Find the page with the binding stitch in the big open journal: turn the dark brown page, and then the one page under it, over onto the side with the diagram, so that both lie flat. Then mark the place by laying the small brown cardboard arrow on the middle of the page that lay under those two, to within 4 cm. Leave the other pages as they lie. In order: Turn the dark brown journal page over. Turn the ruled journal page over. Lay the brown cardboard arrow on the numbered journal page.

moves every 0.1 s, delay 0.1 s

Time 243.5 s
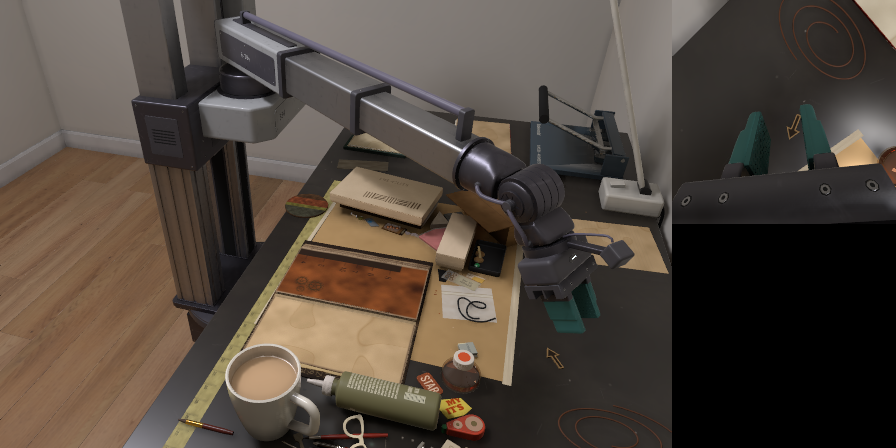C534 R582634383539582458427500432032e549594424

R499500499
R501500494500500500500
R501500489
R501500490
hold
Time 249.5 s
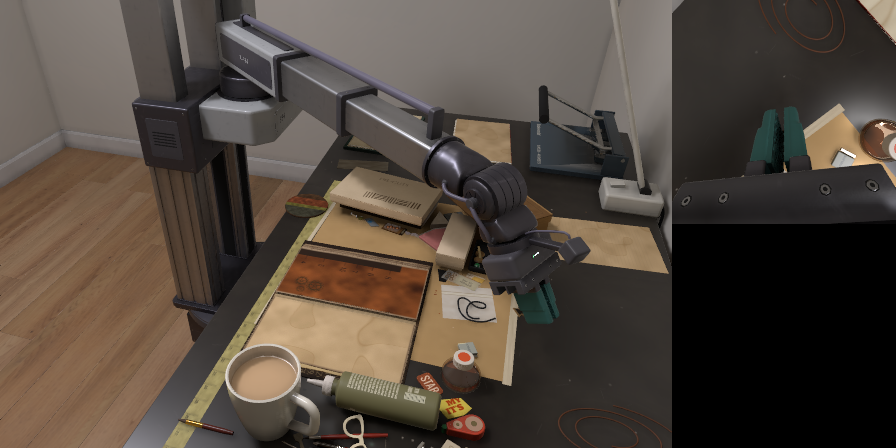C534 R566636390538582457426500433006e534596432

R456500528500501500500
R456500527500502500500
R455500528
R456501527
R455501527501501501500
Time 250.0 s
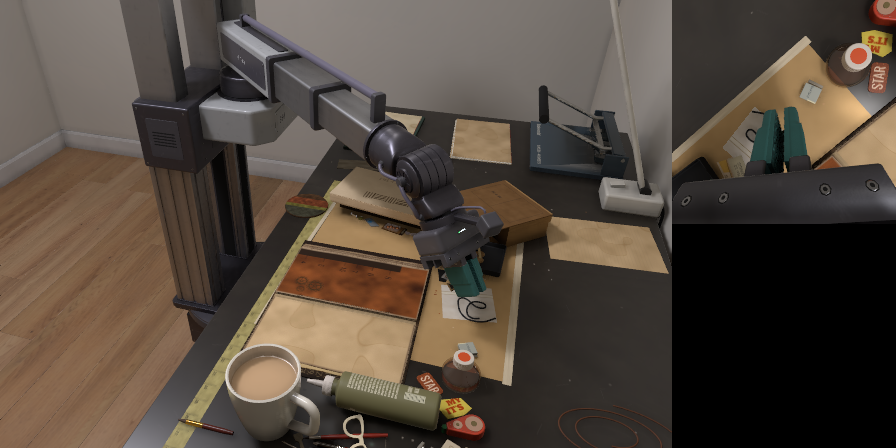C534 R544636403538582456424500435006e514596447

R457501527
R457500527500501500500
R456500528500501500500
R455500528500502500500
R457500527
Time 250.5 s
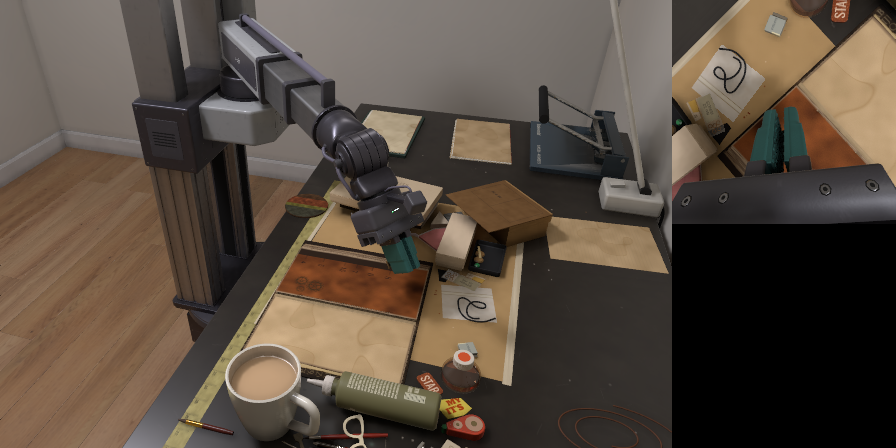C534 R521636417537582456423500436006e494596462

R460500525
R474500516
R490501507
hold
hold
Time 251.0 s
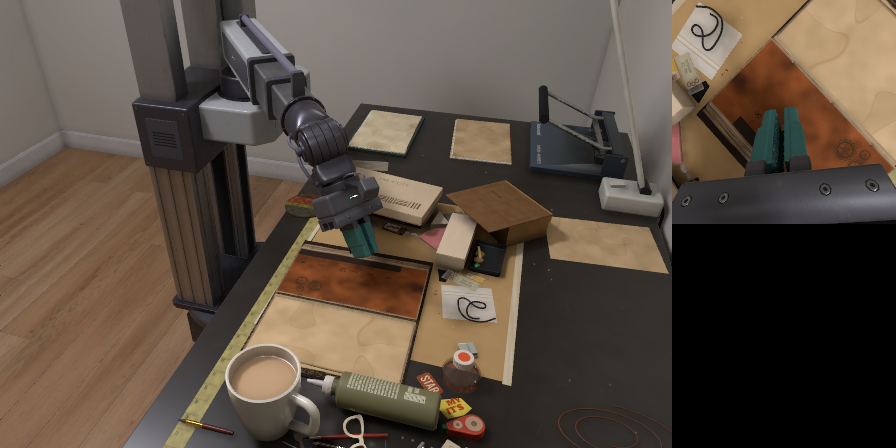C534 R510636424536582456423500437006e484596469

R500500499500501500500
hold
R500500500
hold
R500502500
R500509500e500509500
R500518500e500517500
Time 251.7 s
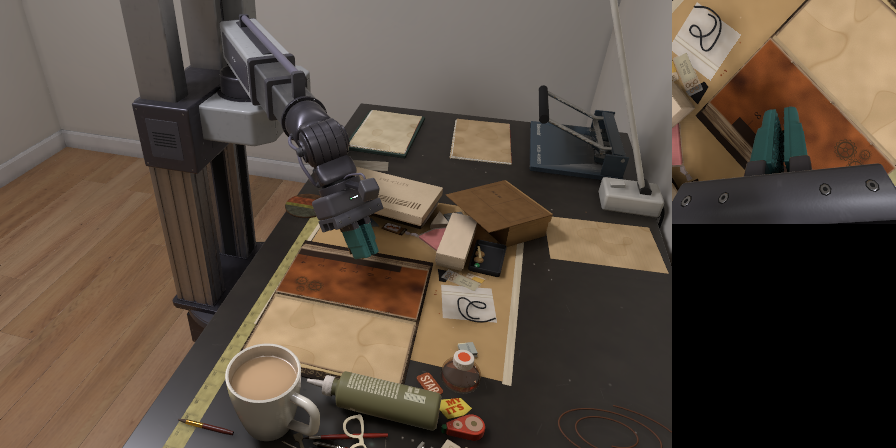C534 R510637424536582455422500437006e484597469

R500525500e501523499
R500527500e501525499
R500524500e500524500
R500517500e500518501
R500508500
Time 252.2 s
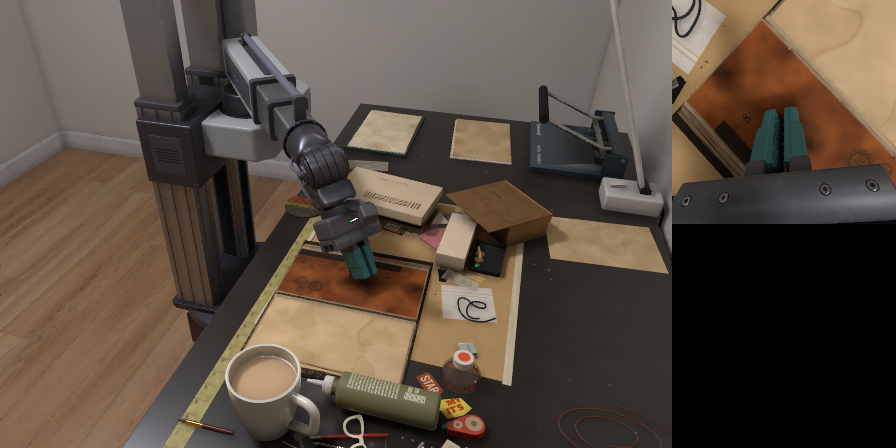C534 R510648424536582455422500437006e484608469

hold
hold
hold
R500501500500500500536
hold
hold
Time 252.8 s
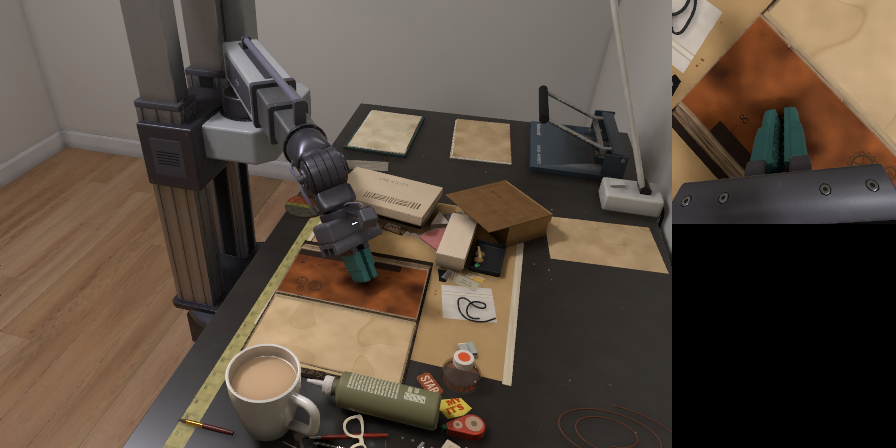C534 R510649424536582455422500437006e484609469

hold
hold
hold
hold
hold
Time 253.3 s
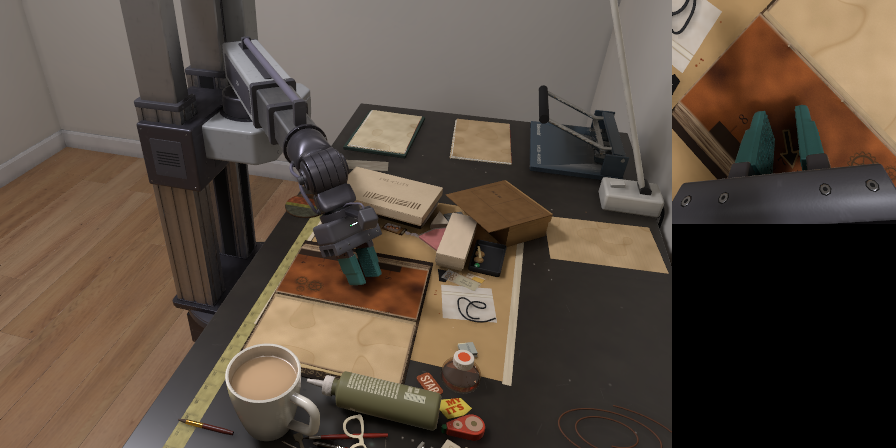C534 R510649424536582455422500437033e484609469

hold
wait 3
R500499500
R500494500e500494500
R500486500e500486500
R500478500e500480501
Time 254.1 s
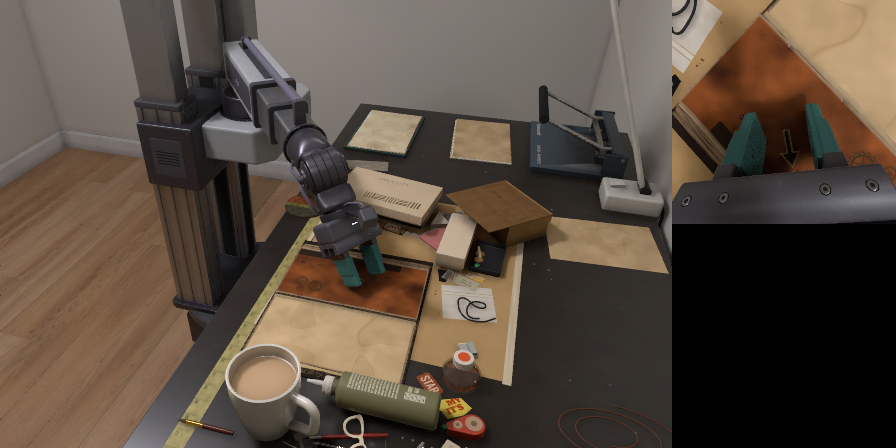C534 R510647424536582455422500437042e484606469

R500472500e499476502
R500469500e498476503
R500470500e499476502
R500471500e499476501
R500472500e500476500
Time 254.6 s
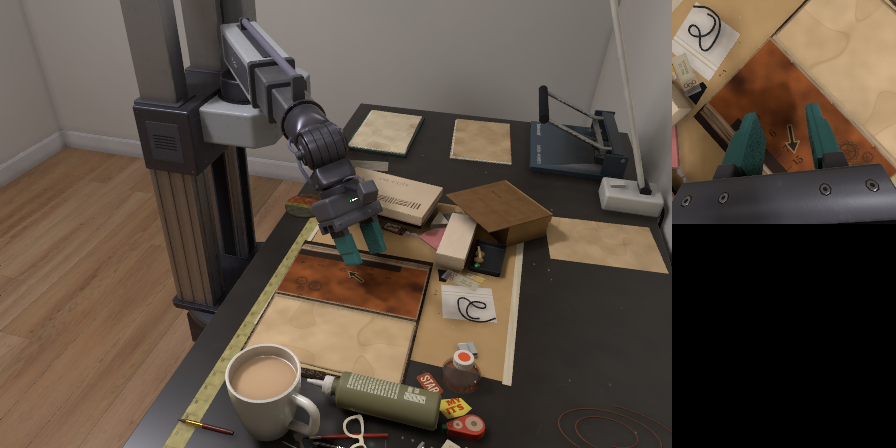C534 R510635424537581454422500437042e484594470

R500472500e500476500
R500475500e501476499
R500481500e502479498
hold
hold
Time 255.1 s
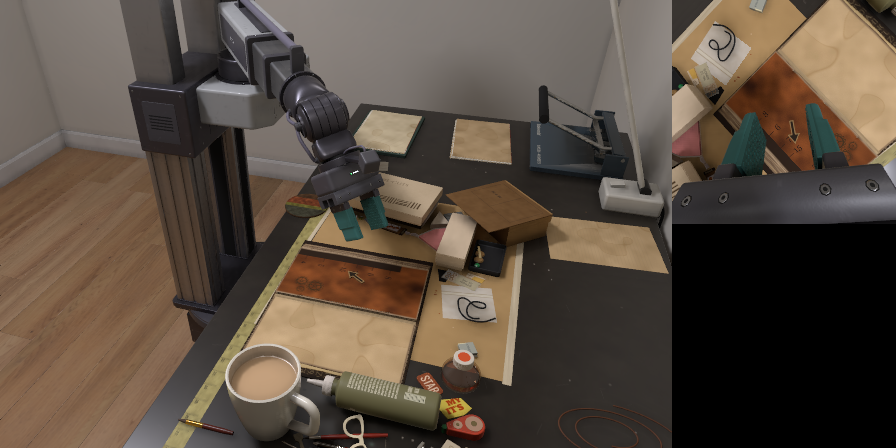C534 R510624424536582455422500438042e484583469

hold
hold
hold
hold
hold
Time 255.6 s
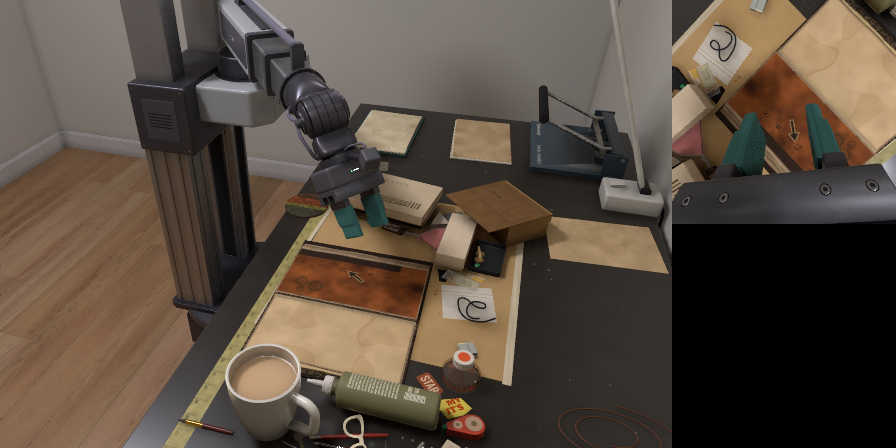C534 R510624424536582455422500438042e484584469

hold
hold
hold
hold
hold
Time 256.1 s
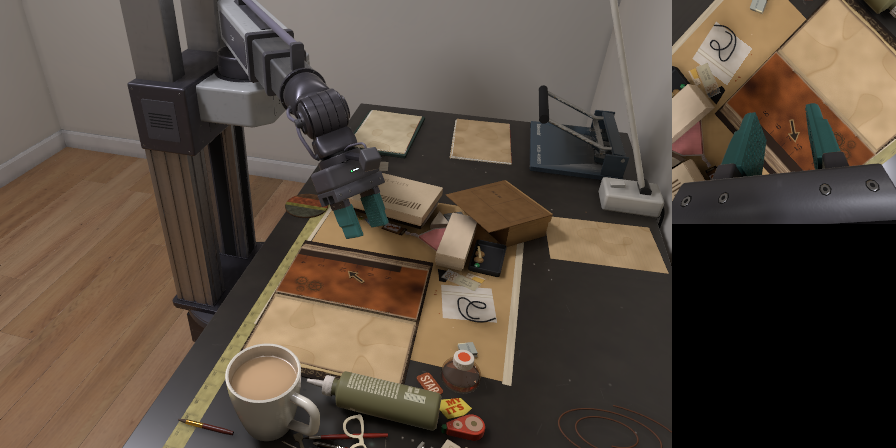C534 R510624424536582455422500438042e484584469

done
